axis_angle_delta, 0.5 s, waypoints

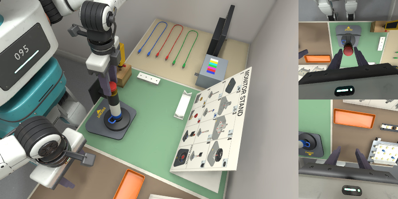R 380 -200 178, 0 0 -100, -8 -100 0, 62. L 362 80 256, 0 0 -100, -9 100 0, 48. Base. Camera 607 -271 770, -16 55 -82, 94 33 4

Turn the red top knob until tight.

right position: 0.0 0.0 0.0
left position: 0.0 0.0 0.0; rotation: 0.00 0.00 1.00 62.3
base: 0.0 0.0 0.0
